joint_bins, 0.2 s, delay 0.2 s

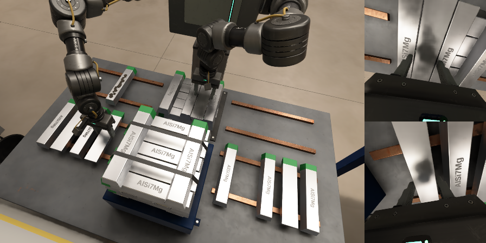R joints 95 26 -124 74 -61 13 -41, 608 -298 51, 0 0 -100, 1 -100 0, 54. L joints 102 0 -110 130 -67 -3 37, 332 49 116, 0 0 -100, -1 -100 0, 62. Torso joints 789. Base. Camera 936 121 788, -54 -15 -83, -29 96 2

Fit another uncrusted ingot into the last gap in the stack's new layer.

136 130 131 135 121 130 131 101 133 137 130 131 128 133 122 142 128 128 128 128
